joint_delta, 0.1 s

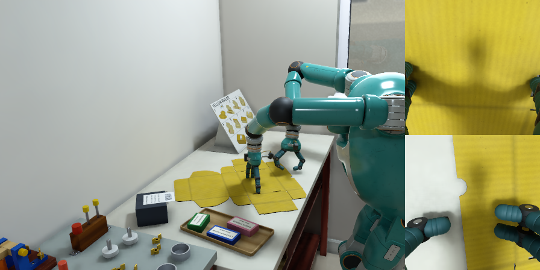R joints 99 68 -114 134 60 -42 81, 335 -153 21, 12 25 -96, 95 25 18, 45, tips 0 -31 129, 12 30 131, -12 30 131. L joints 105 22 -104 76 100 -61 -1, 481 -32 16, 3 0 -100, -28 96 -1, 126, tips 0 77 145, 12 -76 146, -12 -75 146. Torso joints 466. Base. Camera 391 1384 693, 20 -93 -30, -98 -18 -7

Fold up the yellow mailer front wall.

R479486503478480507503499t500500500i500500499m500500499 L492479489482495495489493t500492504i500505502m500501500 T499 B500500500
